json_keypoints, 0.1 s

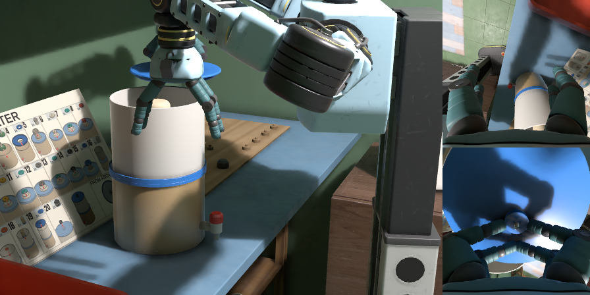R 379 -52 331, 0 -1 -100, -94 -35 1, 25, tips 19 -20 108, 19 21 108, -19 5 107, -19 -5 107. L 330 285 317, 0 0 -100, 100 -5 0, 112, tips 18 66 131, 19 -66 131, -19 -66 131, -19 66 131. Base. Camera 169 1370 640, 8 -95 -31, -100 -8 1
{"right": {"points": [379.6, -49.9, 451.1, 400.3, -43.7, 331.0, 358.1, -59.4, 331.3], "thumb": [18.6, -20.0, 108.0], "index": [18.6, 21.3, 108.5], "middle": [-18.6, 5.3, 107.2], "ring": [-18.6, -5.1, 107.1]}, "left": {"points": [330.2, 285.0, 436.7, 395.6, 281.3, 316.5, 264.1, 288.4, 317.0], "thumb": [18.3, 65.9, 130.7], "index": [18.6, -66.2, 131.0], "middle": [-18.6, -66.2, 131.1], "ring": [-18.6, 65.9, 131.2]}, "base": [0.0, 0.0, 0.000]}

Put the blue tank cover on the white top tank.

{"right": {"points": [390.3, 21.7, 453.0, 404.1, 26.7, 333.0, 375.8, 16.1, 333.1], "thumb": [18.5, -12.0, 103.8], "index": [18.6, 8.1, 100.2], "middle": [-18.6, -3.8, 99.9], "ring": [-18.6, 3.9, 99.9]}, "left": {"points": [330.2, 285.6, 436.7, 395.6, 281.5, 316.5, 264.1, 288.6, 316.9], "index": [18.6, -66.6, 131.1], "middle": [-18.6, -65.9, 131.2], "ring": [-18.6, 66.2, 131.5]}}
